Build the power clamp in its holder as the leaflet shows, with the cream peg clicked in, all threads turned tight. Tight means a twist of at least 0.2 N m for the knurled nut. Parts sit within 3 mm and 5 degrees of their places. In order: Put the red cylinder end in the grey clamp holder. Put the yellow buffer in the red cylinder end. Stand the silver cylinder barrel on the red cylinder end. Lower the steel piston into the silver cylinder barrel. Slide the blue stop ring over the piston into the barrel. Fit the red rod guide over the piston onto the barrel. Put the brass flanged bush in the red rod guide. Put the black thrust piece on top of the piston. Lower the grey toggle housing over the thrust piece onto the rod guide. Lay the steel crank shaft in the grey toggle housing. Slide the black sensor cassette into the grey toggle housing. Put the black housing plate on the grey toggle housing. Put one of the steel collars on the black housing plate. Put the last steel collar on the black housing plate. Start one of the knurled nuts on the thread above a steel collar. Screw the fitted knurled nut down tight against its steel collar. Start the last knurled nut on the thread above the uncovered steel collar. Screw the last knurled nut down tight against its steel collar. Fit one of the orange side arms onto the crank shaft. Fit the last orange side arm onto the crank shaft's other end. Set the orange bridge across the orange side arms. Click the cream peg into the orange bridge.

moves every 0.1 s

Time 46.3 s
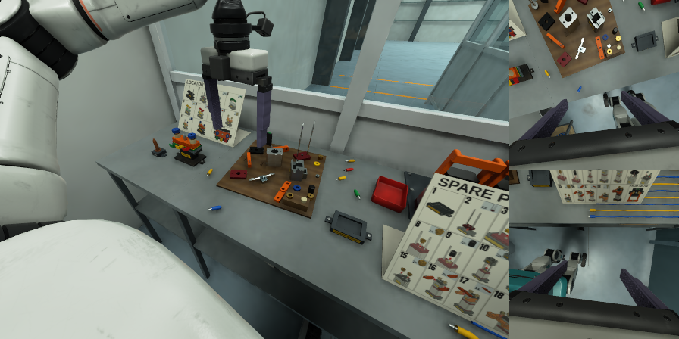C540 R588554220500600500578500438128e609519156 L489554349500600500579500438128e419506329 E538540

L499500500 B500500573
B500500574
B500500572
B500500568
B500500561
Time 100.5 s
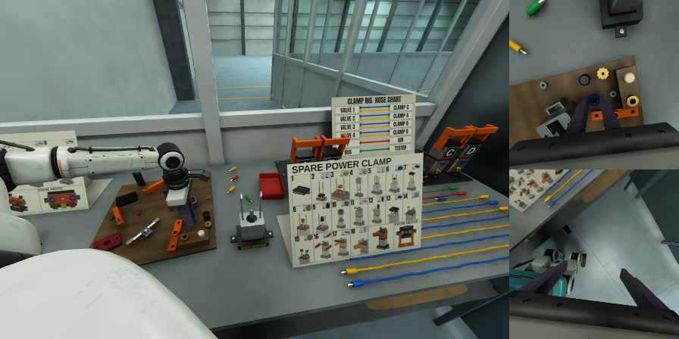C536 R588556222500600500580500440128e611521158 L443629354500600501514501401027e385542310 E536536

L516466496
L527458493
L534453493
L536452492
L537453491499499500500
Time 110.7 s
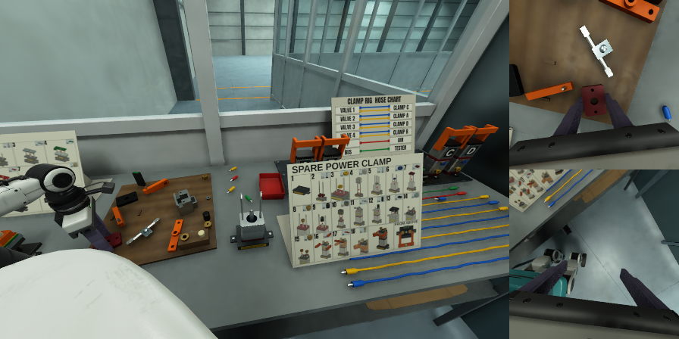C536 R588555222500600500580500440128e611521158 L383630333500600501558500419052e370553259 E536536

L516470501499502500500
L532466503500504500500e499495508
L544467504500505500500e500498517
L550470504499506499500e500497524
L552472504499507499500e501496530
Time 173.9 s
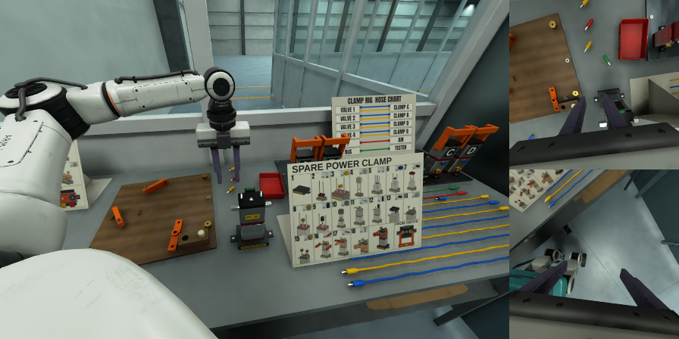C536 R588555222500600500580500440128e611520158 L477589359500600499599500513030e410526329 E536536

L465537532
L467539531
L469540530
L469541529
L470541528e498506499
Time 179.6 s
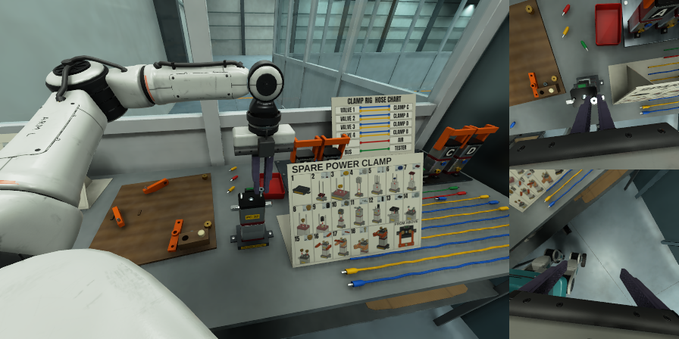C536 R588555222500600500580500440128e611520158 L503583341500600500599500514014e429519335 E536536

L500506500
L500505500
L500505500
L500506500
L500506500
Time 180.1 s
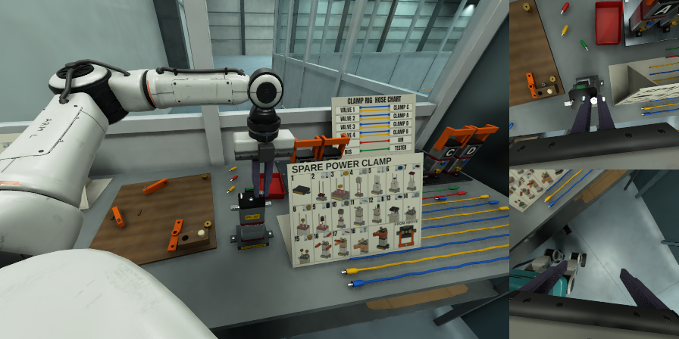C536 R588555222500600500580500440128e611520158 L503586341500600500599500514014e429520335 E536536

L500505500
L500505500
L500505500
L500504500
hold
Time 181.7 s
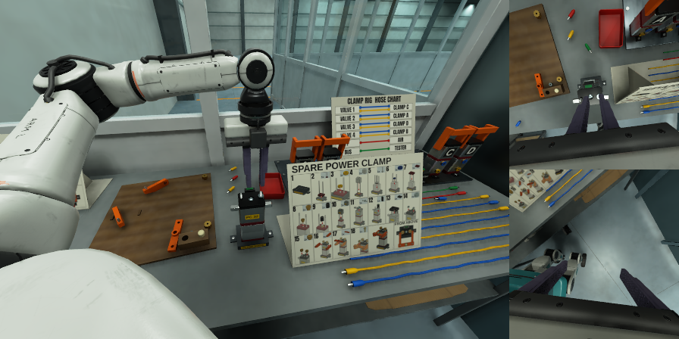C536 R588555222500600500580500440128e611520158 L497577343500600501599500514023e423519333 E536536

L452517512500497500500e456516486
L450527510499497500500e457522484
L453532506499497501500
L456536502500498501500
L459540498500498501500
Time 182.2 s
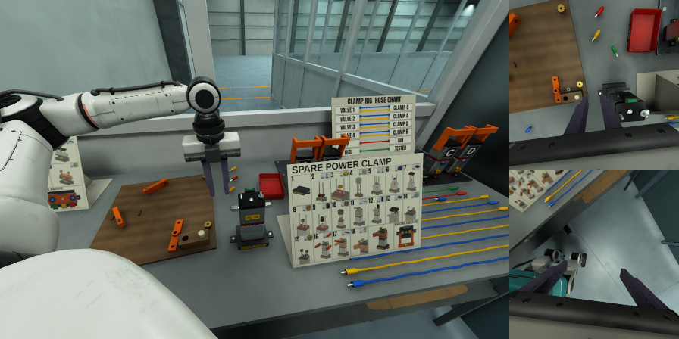C536 R588556222500600500580500440128e611521158 L471592348500600500598500519028e400531324 E536536

L462542495500498500500
L464543494500498500500
L465543493500498501500
L468541493500498501500
L473537494
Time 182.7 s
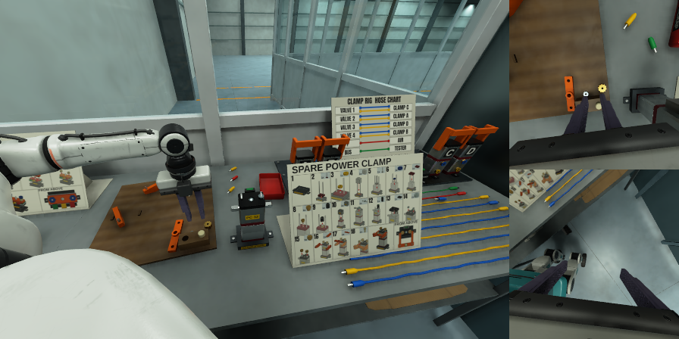C536 R588556222500600500580500440128e611521158 L451616344500600500597500523028e385541310 E536536

L481530496500499500500
L491522499
L498514500
L500506500
hold
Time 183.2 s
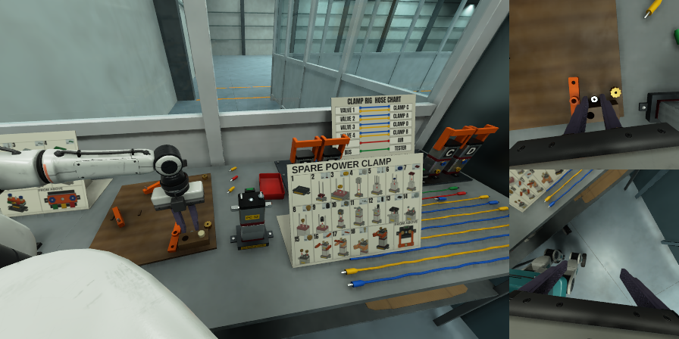C536 R588556222500600500580500440128e611521158 L446627343500600500597500524028e383542307 E536536

hold
hold
L501505500
L501511499
L500512499
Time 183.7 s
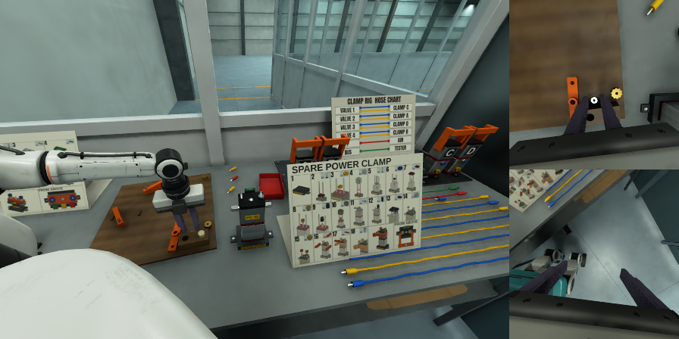C536 R588556222500600500580500440128e611521158 L446630343500600499597500524028e383542307 E536536

L500510500501500500500
L500506501
L500502500
hold
L500500500500500500471
L500500500
hold
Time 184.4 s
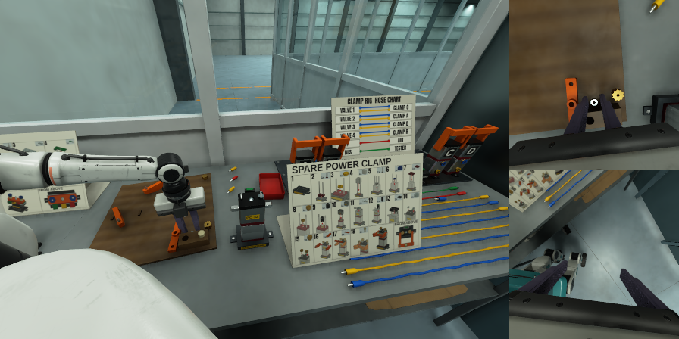C536 R588556222500600500580500440128e611521158 L446632343500600500597500524028e384542308 E536536

hold
hold
hold
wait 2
L500491500
L501480500
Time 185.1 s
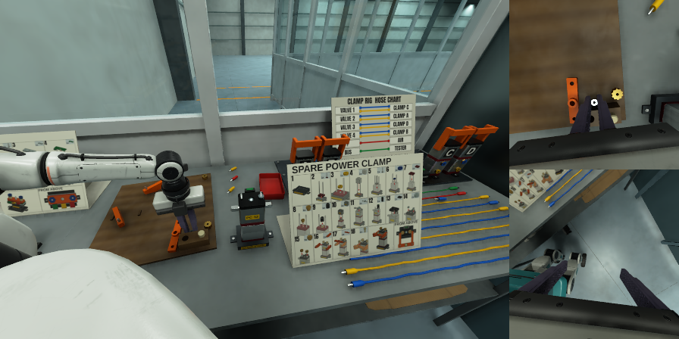C536 R588556222500600500580500440128e611521158 L446629343500600501597500524015e383542307 E536536

L506466500
L513456500
L522452499499502500500
L531453498
L535454498500502500500
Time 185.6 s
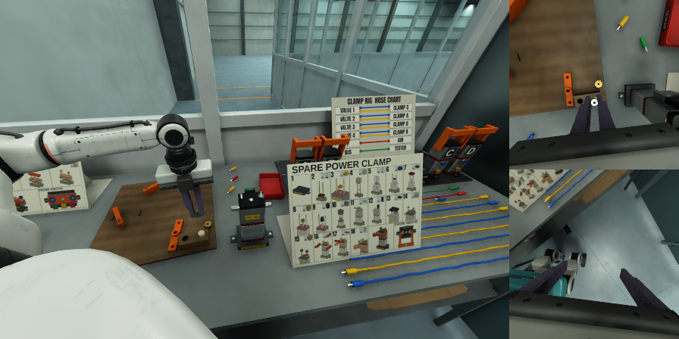C536 R588556222500600500580500440128e611520158 L457605343500600501598500522015e387540312 E536536

Re500501500 L536455499500503500500e527480528
L538456499499503500500
L540457499500503500500
L542461497500503500500
L542466498500503500500
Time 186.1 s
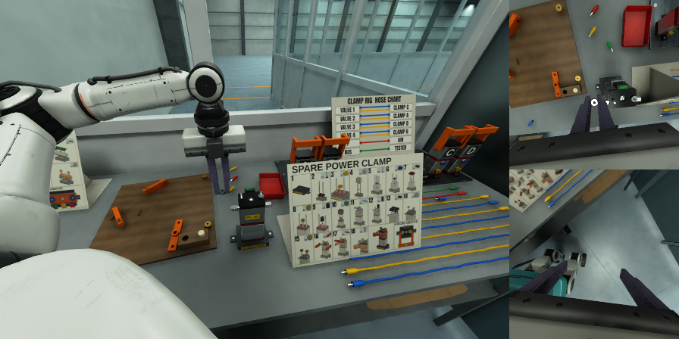C536 R588555222500600500580500440128e611520158 L479581342500600501599500516015e404527326 E536536

L537479498500503499500
L529494499500502499500
L516507500
L505513500
L500510500
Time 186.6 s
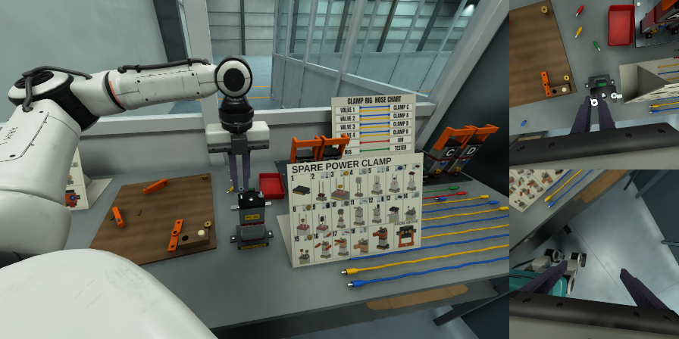C536 R588555222500600500580500440128e611520158 L490581341500600500599500514015e416522331 E536536

L499503500
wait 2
L500500500
L500501499500501500500
L500503499
L500505500
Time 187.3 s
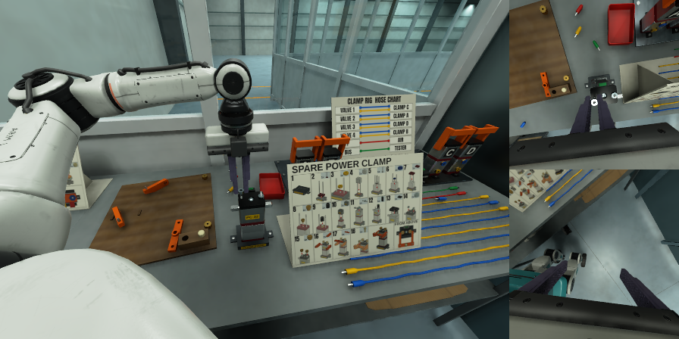C536 R588555222500600500580500440128e611520158 L489582341500600501599500513015e415523331 E536536

L500506500
L500506500
L500505500
L500505500
L500506500
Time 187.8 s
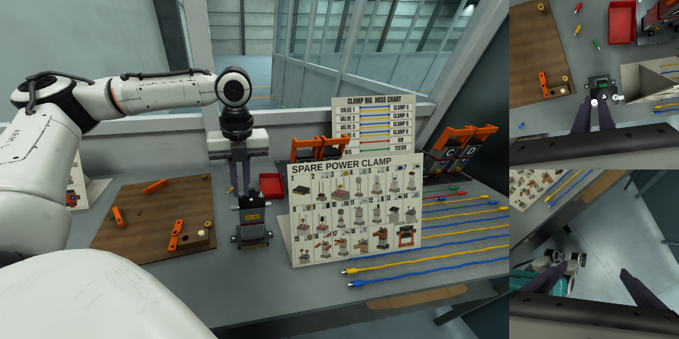C536 R588555222500600500580500440128e611520158 L490585341500600500599500513015e415524331 E536536

L500506500
L500505500
L500505500
L500506499
L500505499e502498500
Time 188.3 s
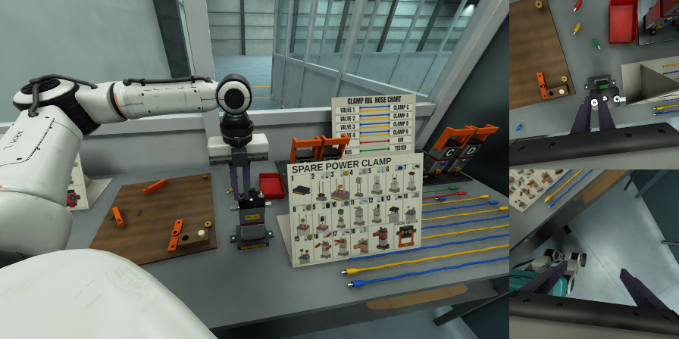C536 R588555222500600500580500440128e611520158 L490588341500600501599500513015e415525331 E536536

L500502500
hold
hold
L500501500500500500510
L500501500500500500509
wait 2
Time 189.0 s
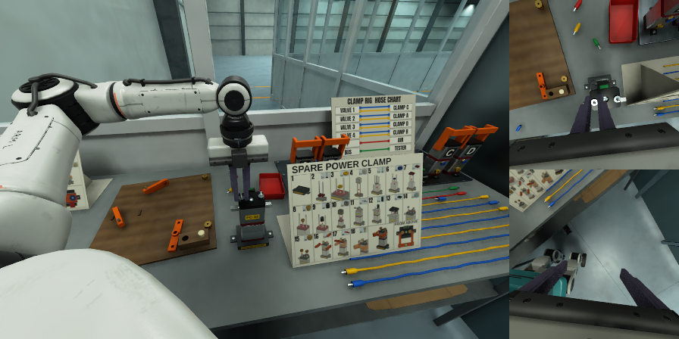C536 R588556222500600500580500440128e611521158 L489589341500600501599500513018e415524331 E536536

hold
hold
L500499500
L500491500
L499480501500500501500
L492473505500499501500
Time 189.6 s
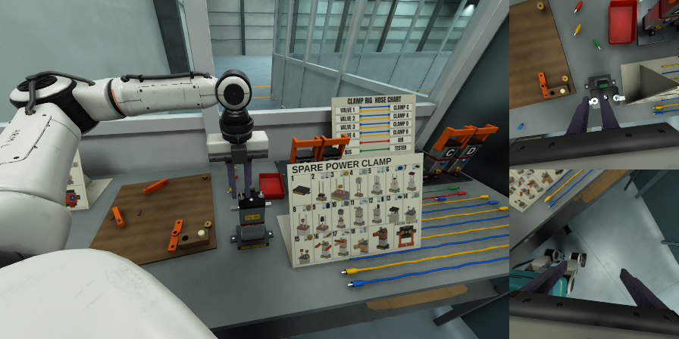C536 R588556222500600500580500440128e611521158 L489585341500600500599500513024e415523331 E536536

L482473510500497500514
L471497514500495500500
L464528516500494500500
L463546512499494500500
L467552507500495500500
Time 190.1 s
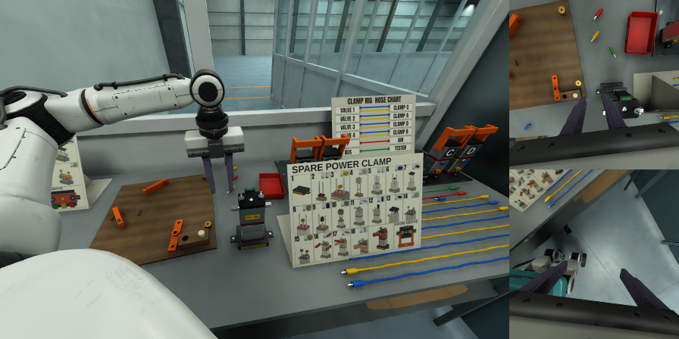C536 R588556222500600500580500440128e611521158 L474589348500600500598500522038e402530325 E536536

L471553504500495500500
L473554501500496500500
L476550501500496501500
L481543500
L489532500501498500500
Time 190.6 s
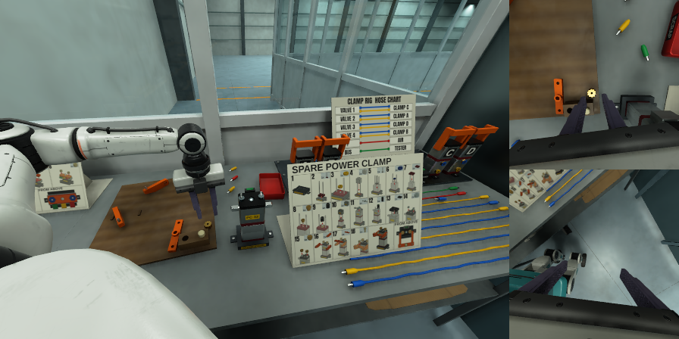C536 R588556222500600500580500440128e611521158 L460617349499600499596501529038e393539318 E536536

L496521500
L499510500
L500503500
L500500500
hold
L500501500
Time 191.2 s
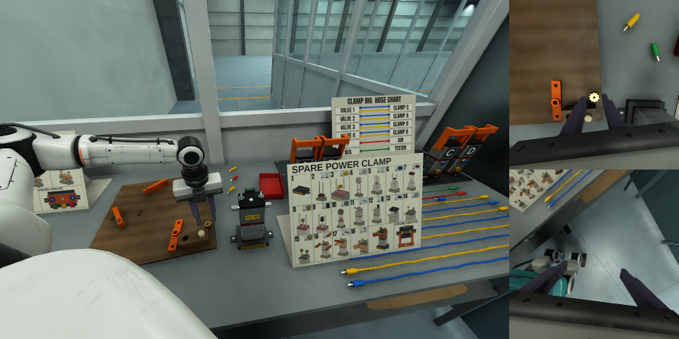C536 R588556222500600500580500440128e611521158 L459623349500600500595500530038e392540318 E536536

L500507500
L500514500
L500517500
L500516500e503499504
L500510500e501498502
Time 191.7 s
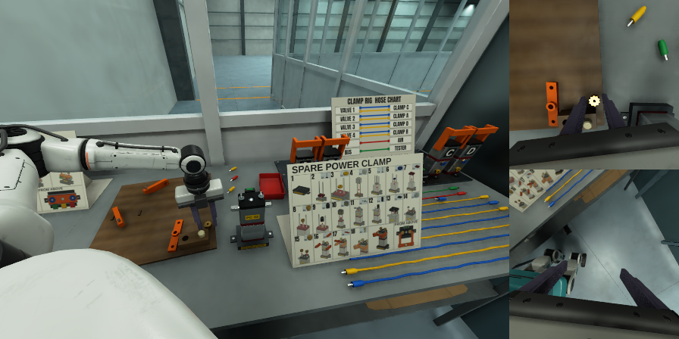C536 R588556222500600500580500440128e611521158 L458631349499600500595501530038e394540319 E536536

L501503500500500499500e500499501
hold
L500500500500500500462
hold
hold
hold
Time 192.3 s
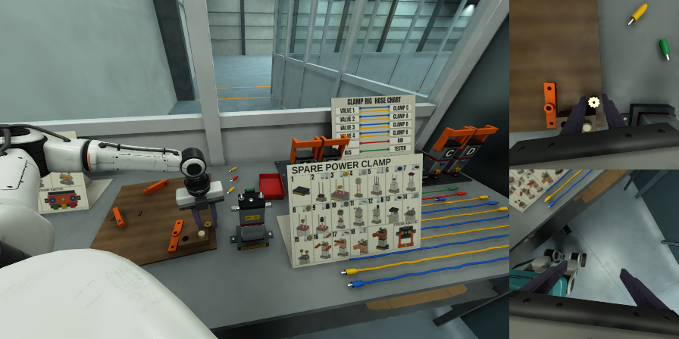C536 R588556222500600500580500440128e611521158 L459632349500600500595500530037e394540319 E536536

hold
hold
hold
hold
L500490500
L503478499500499500500
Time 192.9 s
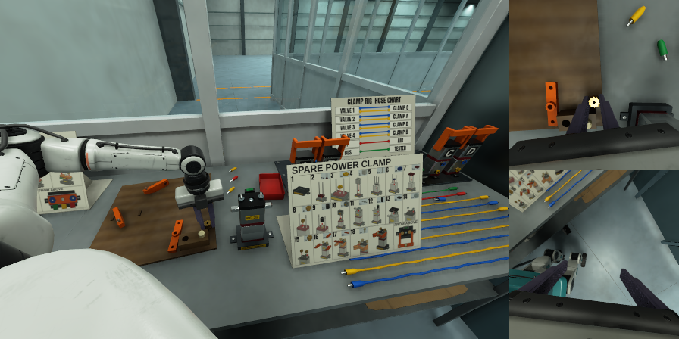C536 R588556222500600500580500440128e611521158 L459629349500600500595500530023e393540319 E536536

L510464498500494500500
L518453498500490500500
L523447497499488500500
L524445496499486500500e517483512
L525445496500485500500
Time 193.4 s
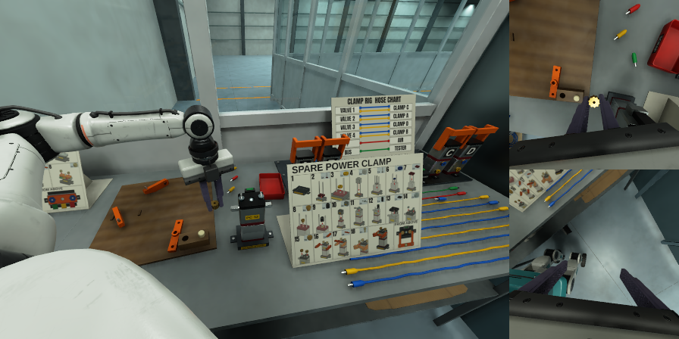C536 R588555222500600500580500440128e611520158 L470600347500600500586499550023e397534322 E536536

L527446496500485501500
L531449495499483501500
L536453494499480500500
L544464493500475499500
L549477492500472500500e543474513
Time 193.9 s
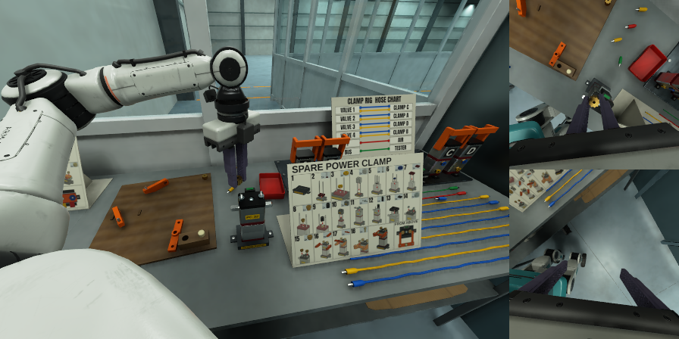C536 R588555222500600500580500440128e611520158 L490576343500600499560501580023e415521330 E536536

L545493493500475500500e540480510
L537506495501480499500e530490507
L520514497500488499500
L506516499500496499500
L500511500
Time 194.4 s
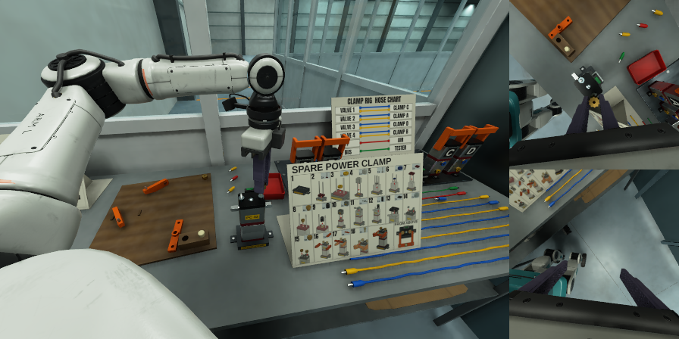C536 R588556222500600500580500440128e611521158 L503580341500600500538500592023e429517334 E536536

hold
hold
hold
L500501501
L500503501
L500504501
